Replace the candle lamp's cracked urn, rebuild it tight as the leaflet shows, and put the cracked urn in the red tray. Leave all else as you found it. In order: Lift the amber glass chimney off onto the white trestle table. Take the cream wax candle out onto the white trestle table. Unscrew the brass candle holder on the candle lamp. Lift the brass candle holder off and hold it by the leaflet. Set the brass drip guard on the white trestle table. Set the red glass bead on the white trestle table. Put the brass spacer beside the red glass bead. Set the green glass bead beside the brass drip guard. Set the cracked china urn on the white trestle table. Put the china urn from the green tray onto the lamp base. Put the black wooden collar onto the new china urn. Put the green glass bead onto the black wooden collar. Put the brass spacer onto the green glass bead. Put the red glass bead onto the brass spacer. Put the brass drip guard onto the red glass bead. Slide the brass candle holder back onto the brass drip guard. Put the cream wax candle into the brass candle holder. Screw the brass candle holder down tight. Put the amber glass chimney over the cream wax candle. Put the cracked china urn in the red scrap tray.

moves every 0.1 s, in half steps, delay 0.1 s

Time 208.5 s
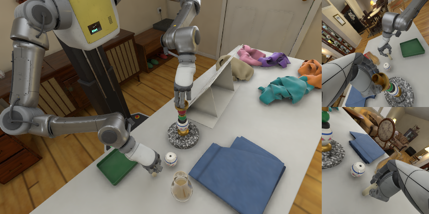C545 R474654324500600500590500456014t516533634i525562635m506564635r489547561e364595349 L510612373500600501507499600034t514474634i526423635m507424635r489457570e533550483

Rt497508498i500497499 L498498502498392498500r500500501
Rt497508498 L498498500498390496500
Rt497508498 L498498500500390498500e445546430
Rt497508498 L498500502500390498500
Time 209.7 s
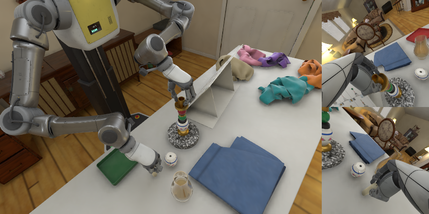C545 R474654324500600500590500456014t516533634i526562635m506564635r489547561e364595349 L509612372501600501416500555025t515470634i526430635m507429635r489457571e522561470

Rt497508498 L502498504498610502500t501486496i499505499m500506498r500500497
Rt497508498 L502498502498610502500t501487496i499506498r500500497
Rt497508498 L502498502498604504500t501487497r500500497e527422516
Rt497508498 L502498502498590504500t500487497r500500497
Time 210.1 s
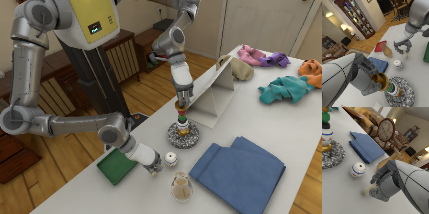C545 R474654325500600500590500456014t516533634i526562635m506564635r489547561e364595349 L509613373501600501494499600021t516468634i525431635m507430634r489457566e533547482

Rt497508498 L502496502498580502500t500487497r500499497e502440478
Rt497508498 L504496502500576502500t500487497r500499497
Rt497508498 L502496500500578502500t500487497e479516460
Rt497508498 L500496500500580502500t500488497r500499498e467548451
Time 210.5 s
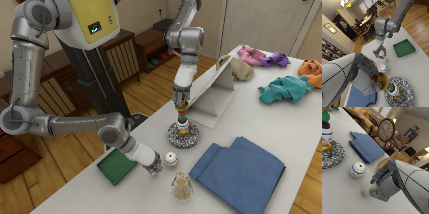C545 R474654324500600500590500456014t516533634i526562635m506564635r489547561e364595349 L510613373501600501552499585021t516468634i525430635m507430635r489456562e532541477

Rt497508498 L502496500500590502500t500487496
Rt497508498 L500498500500598500500t500490497i500505499m500505499
Rt497508498 L496496500500578502500t500497499i500503499m500502499
Rt497508498 L496496502500546502500t500501501i500501500m500501500r500501501
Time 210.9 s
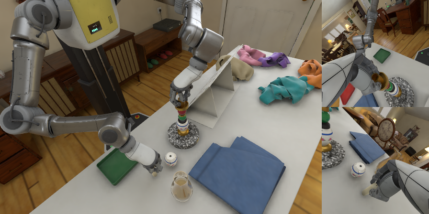C545 R474654324500600500590500456014t516533634i526562635m506564635r489547561e364595349 L510613373500600499594500534022t516468634i526430635m507429635r489455561e521547462

Rt497508498 L496496502500522500500t500501500i499500500m500499500
Rt497508498 Li499499500
Rt497508498 Lt500500499i499499500m500498500
Rt497508498 Lt500502500i500497500m500497500
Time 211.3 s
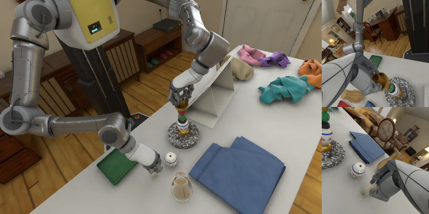C545 R474654325500600500590500456014t516533634i526562635m506564635r489547561e364595349 L510613373500600499598500520025t515470634i525429635m507429635r489456562e519547458

Rt497508498 L498498504t499503500i500496500m500497500
Rt497508498 Lt499503500i500497500
Rt497508498 L498498506500498500500t500503500i500499500m500499500r500500502
Rt497508498 L498498506500490500500m500499500r500501505
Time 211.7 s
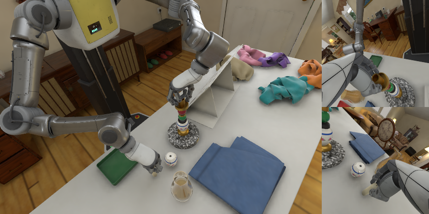C545 R474654324500600500590500456014t516533634i526562635m506564635r489547561e364595349 L509612372500600500598500520031t515473634i525425635m507426635r489456562e518547458

Rt497508498 L500498504500476500500i500499500m500499500r500501506
Rt497508498 L502498504500448500500m500499500r500500506e535500545
Rt497508498 L500498506500422500500r500500504
Rt497508498i499497499 L500498506498412500500r500500503
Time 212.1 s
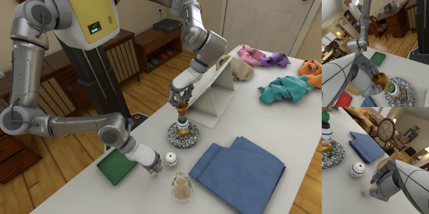C545 R474654324500600500590500456014t516533634i526562635m506564635r489547561e364595349 L510613372501600501588499548034t514475634i525424635m507424635r489457569e526546469

Rt497508498 L500498506498410500500e540472563
Rt497508498 L498498504498414500500e528474550
Rt497508498 L494496504496418500500e513536545
Rt497508498 L494498502496416500500e497586540
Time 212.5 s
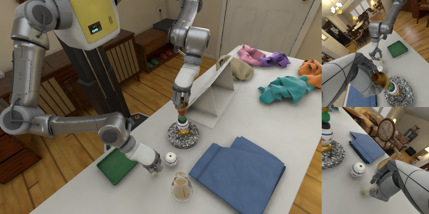C545 R474654325500600500590500456014t516533634i525562635m506564635r489547561e364595349 L510613373501600502547498588034t514475634i525424635m507424635r489457571e532542479

Rt497508498 L498500504496412500500
Rt497508498 L498498504498408500500
Rt497508498 L498498502498406498500
Rt497508498 L498498500498420498500t501497500i501502500m500503500
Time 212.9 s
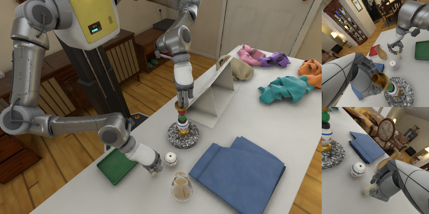C545 R474654325500600500590500456014t516533634i525562635m506564635r489547561e364595349 L509612373499600501474499596034t514475634i525424635m507424635r489457571e528561482

Rt497508498 L498498500498448498500t501495500i501504500m500505500
Rt497508498
Rt497508498 L502498504500506498500t501496500i500504500m500504500
Rt497508498 L502498504500536498500t500501500i500499500m499500500
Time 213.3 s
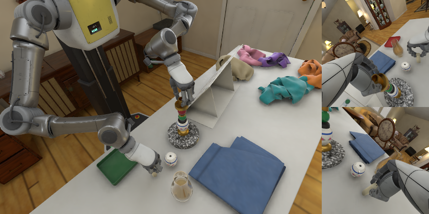C545 R474654324500600500590500456014t516533634i525562635m506564635r489547561e364595349 L509612373499600500446500584026t515471634i526428635m507429635r489457571e526565480

Rt497508498 L500500504500568498500t500495499i499501500m499502499r500500499
Rt497508498 L500498504500588500500t501490497i499503499m500504498r500500497
Rt497508498 L500496504500594502500t501486497i499507499m500507498
Rt497508498 L500496502500594502500t501488497r500500497
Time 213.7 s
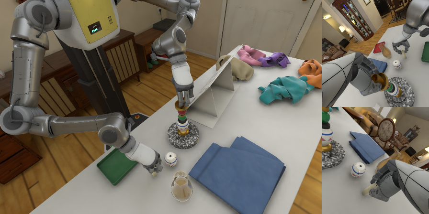C545 R474654325500600500590500456014t516533634i525562635m506564635r489547561e364595349 L509613373501600501487499599023t515469634i525429635m506429635r489457570e530559484

Rt497508498 L502496502500588502500t500489497m500507498r500500497
Rt497508498 L502496502500586502500t500488497r500500497
Rt497508498 L500496502500588502500t500488497r500500497
Rt497508498 L498494502498582502500t500492498i499503499m500504499r500500499
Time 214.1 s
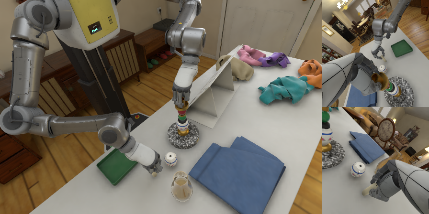C545 R474654324500600500590500456014t516533634i525562635m506564635r489547561e364595349 L510613373501600501559499581021t516468634i526430635m507430635r489457566e530546476

Rt497508498 L496494502498558502500t500498500i500501500m500501500r500500501
Rt497508498 L496496502500534502500t500501500i500499500m500499500r500500502
Rt497508498
Rt497508498 L498496502502504500500i500499500m500499500
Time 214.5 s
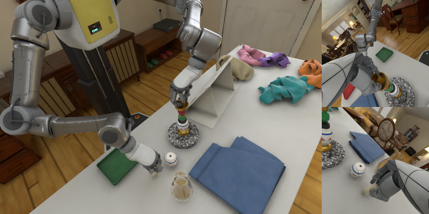C545 R474654325500600500590500456014t516533634i525562635m506564635r489547561e364595349 L509613373500600499585501553024t515470634i526429635m507429635r489457566e526548470

Rt497508498 L498496504t500500499i500498500m500499500
Rt497508498 Lt500502499i500496500m500496500
Rt497508498 Lt500503500i500496500
Rt497508498 Lt500502500
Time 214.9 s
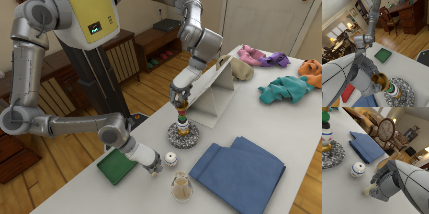C545 R474654324500600500590500456014t516533634i525562635m506564635r489547561e364595349 L509613373500600500585500553029t515472633i526426635m507426635r489457566e526548469

Rt497508498 L500498502498494500500r500500501
Rt497508498 L500498502498482500500t500501500m500499500r500500503
Rt497508498 L502498504500458498500r500500504
Rt497508498 L502498504500432498500
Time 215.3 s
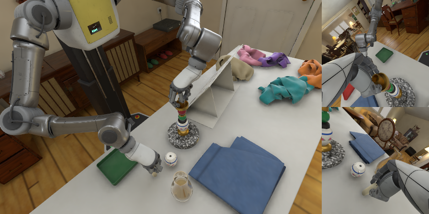C545 R474654324500600500590500456014t516533634i525562635m506564635r489547561e364595349 L509613372500600500579500562033t515473634i526424635m507424635r489457568e529547473

Rt497508498 L500498506500418500500t500501501
Rt497508498 L498498506498414500500r500500501e519502543
Rt497508498 L496498504498414500500
Rt497508498 L494500502498410500500
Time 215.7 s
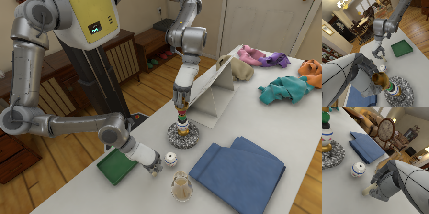C545 R474654325500600500590500456014t516533634i525562635m506564635r489547561e364595349 L510613373501600502529498596034t514475634i526424635m507424635r489457571e533547482

Rt497508498 L496500502496400500500
Rt497508498 L498498502496394498500
Rt497508498 L498498502498394498500
Rt497508498 L498500502500394498500
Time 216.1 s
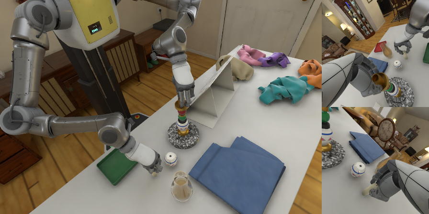C545 R474654324500600500590500456014t516533634i525562635m506564635r489547561e364595349 L510613373499600501465499594034t514475635i526424635m507424635r489457571e529559482

Rt497508498 L498500502500394496500t500498500i500501500e439538423
Rt497508498 L498498502502416496500t501495500i500504500m500504500
Rt497508498 L498498502502450496500t501494500i500505500m500505500
Rt497508498 L500498504502476498500t501495500i500505500m500505500
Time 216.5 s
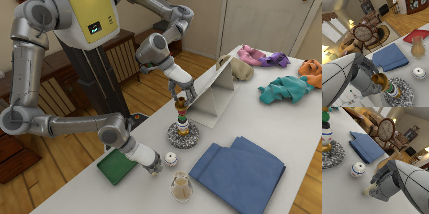C545 R474654324500600500590500456014t516533634i525562635m506564635r489547561e364595349 L509613372499600500411499546031t515473635i526426635m507425635r489457571e518568469

Rt497508498 L500498506t500499500i500501500m501500500
Rt497508498 L500498506500498498500t500494498i500501499m500501499r500500499
Rt497508498 Lt501489497i499503499m500503499r500500497
Rt497508498 L500498502500508500500t501486496i499506498m499505498
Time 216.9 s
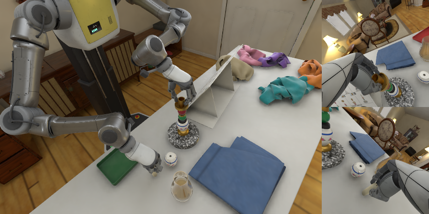C545 R474654325500600500590500456014t516533634i525562635m506564635r489547561e364595349 L509613373500600500407500536024t515469634i526429635m507429635r489457571e516569466

Rt497508498 L500498502500520500500t501487496r500500497
Rt497508498 L500498502500544500500t501486496i499506498m500505498r500500497e530482530
Rt497508498 L502498502500572500500t501486497i499506499r500500497
Rt497508498 L502496504500588500500t501486497r500500497
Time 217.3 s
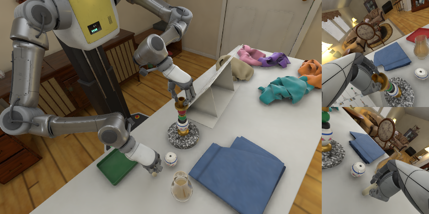C545 R474654324500600500590500456014t516533634i525562635m506564635r489547561e364595349 L509613373500600501418500558021t515468634i525431635m506430634r489457566e522566473

Rt497508498 L502496504498592502500t501486496m500504499r500499497e546464558
Rt497508498 L500498502498592502500t501486496r500499497
Rt497508498 L500498502498592502500t501486496r500499497
Rt497508498 L500498502500592502500t500486496r500499498
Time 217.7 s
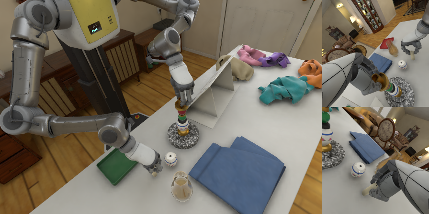C545 R474654325500600500590500456014t516533634i525562635m506564635r489547561e364595349 L509613373501600501473499596021t515468634i525431635m506430634r489456563e530557483

Rt497508498 L500498502500592502500t500486496
Rt497508498 L502498502498588502500t500486496r499498499
Rt497508498 L502498502498584502500t500487496
Rt497508498 L502498500500584502500t500487496
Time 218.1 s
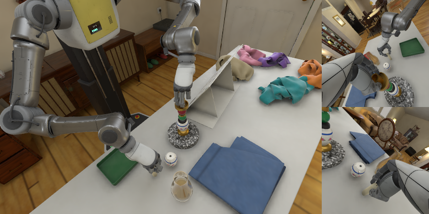C545 R474654324500600500590500456014t516533634i525562635m506564635r489547561e364595349 L510613373501600501539499592021t516468634i525430635m506430634r489454561e532543480

Rt497508498 L500498500500588502500t500487496
Rt497508498 L496498502500592502500t500487497i499508498
Rt497508498 L494498504502594502500t499488497i499509497m500502499
Rt497508498 L494498506502580502500t499488497i499510497
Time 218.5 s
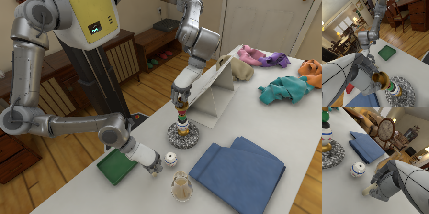C545 R474654324500600500590500456014t516533634i525562635m506564635r489547561e364595349 L510613372501600499588500548021t516467634i525428636m506432634r488453560e523547465

Rt497508498 L491496507502552502500t499489497
Rt497508498 L493496508502528500500t499488497
Rt497508498 Lt499487497
Rt497508498 Lt499487496i500508498
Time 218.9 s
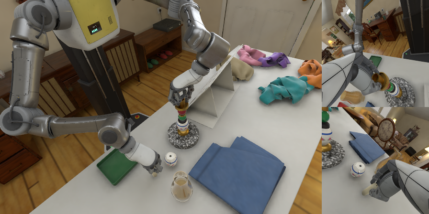C545 R474654324500600500590500456014t516533634i525562635m506564635r489547561e364595349 L510613372500600500599501516021t515468634i525430635m506431634r488453560e517547457

Rt497508498 Lt499487496
Rt497508498 Lt499487496i499507498
Rt497508498 Lt499487496
Rt497508498 Lt499487496
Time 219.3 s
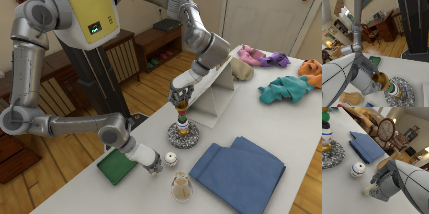C545 R474654324500600500590500456014t516533634i525562635m506564635r489547561e364595349 L510613373500600500599500516022t515469634i526430635m506431634r488453560e517547456

Rt497508498 Lt499493498i500503499m500501499
Rt497508498 Lt500499500i501500500m500501500
Rt497508498 Lt500501500i500499500m500499500
Rt497508498 Li500499500
Rt497508498 Li500499500m500498500
Rt497508498 Lt500500499i500498500m500498500
Rt497508498 Lt499504499i500495500m500495500
Rt497508498 Lt499507500i500494500m500494501r500502505
Rt497508498 Lr501503507
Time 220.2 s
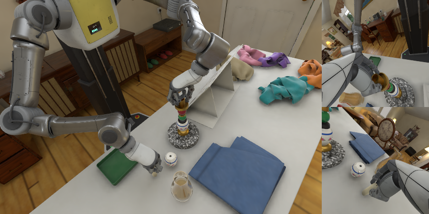C545 R474654324500600500590500456014t516533634i525562635m506564635r489547561e364595349 L509613373500600500599500515028t515472634i526427635m506428634r488453560e517547456

Rt497508498 Lt499503501m501497501r501503507
Rt497508498 L500484504r500501506
Rt497508498 L500460504t500499500r500500504e502474496
R500484504t497508498 L501444510498496500500m500499500
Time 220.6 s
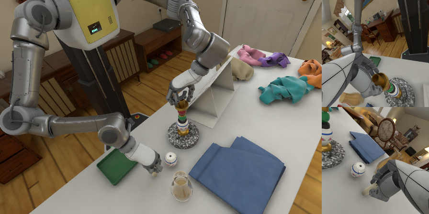C545 R474654324500600500590500456014t516533634i525562635m506564635r489547561e364595349 L509612373500600500599500515039t514477634i526423635m507423635r489457569e517546456

R502458506t497508498 L506440523498490500500
R507432515t497508498 L510452531500482500500
R516416527500496500500t497509498 L510468529500472500500
R527414540500494500500t497509498 L508484527500464502500
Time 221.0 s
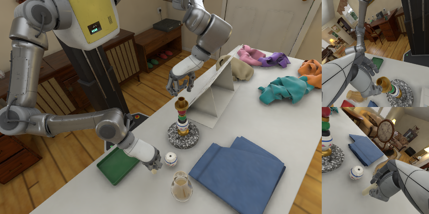C545 R475644326500600500590500457014t516533634i525562635m506564635r489547561e364591346 L511600376501600500597499526038t514476634i526423635m507422635r489456571e526539467

R535418549500492500500t497510497i499496499 L508488525500462502500e530492550
R538422555500490500500t497511496i499495498m500495498 L510488527500464500500e528486550
R540424559500490500500t497511496r500500499 L510488531500464500500e528486558
R540426559502490500500t497511497 L512488533498462502500e526490556
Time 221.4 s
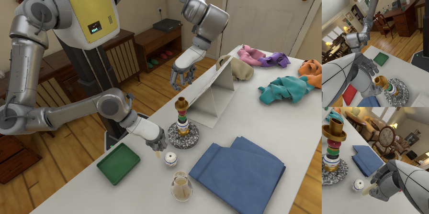C545 R483626337501600499593499462013t516534634i525562635m506564635r489547561e372588342 L513597381501600500586499552038t514476634i526423635m507422635r489456571e534536480

R540424559502490502500t497511497 L512488533498464502500e522486554
R540424559500490502500t497511497 L512488533500464500500
R540424559500488500500t496511497 L512488533500464500500
R540424559500488500500t496511497 L512488533498464500500
